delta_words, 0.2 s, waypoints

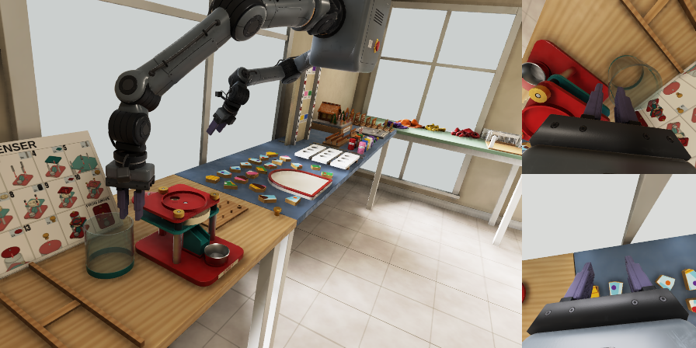R -163 352 1430, -46 84 30, 49 -4 87, 57. L -260 395 696, 0 100 0, -100 0 -1, 24. Base. Camera 550, 4 35 94, 99 -12 0

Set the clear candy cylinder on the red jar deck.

R right 0 tipaway 0 L left 1 down 8 away 1 tipaway 0 B500500500
